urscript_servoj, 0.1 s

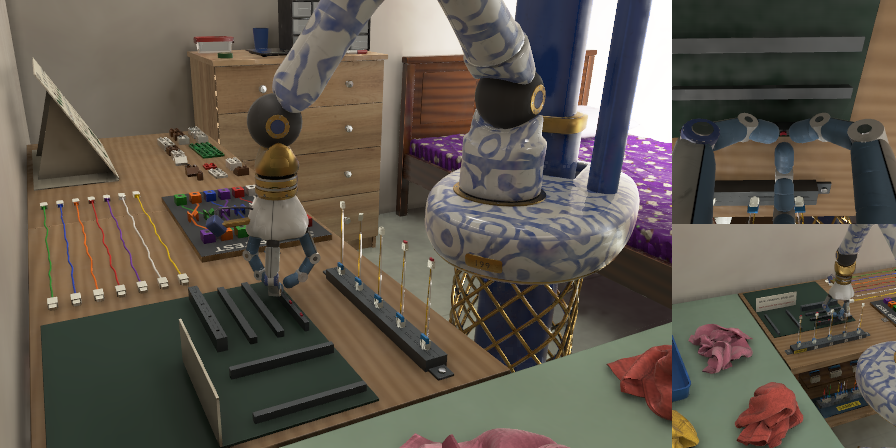R joints 13 38 -19 112 21 34 107, 437 -202 19, 0 0 -100, -89 -46 0, 12, tips 0 -14 132, 12 7 133, -12 7 133. Torso joints 479. Camera 1073 298 430, -79 -50 -36, -54 84 1
servoj([0.2203, 0.6554, -0.3336, 1.9604, 0.3648, 0.5850, 1.8610])
rq_move(233)
set_thumb([0.000, -0.014, 0.132])
set_index([0.012, 0.007, 0.133])
set_middle([-0.012, 0.007, 0.133])
set_torso([0.479])

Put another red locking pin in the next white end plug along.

servoj([0.2250, 0.6610, -0.3272, 1.9625, 0.3665, 0.5751, 1.8499])
rq_move(232)
set_middle([-0.012, 0.008, 0.133])
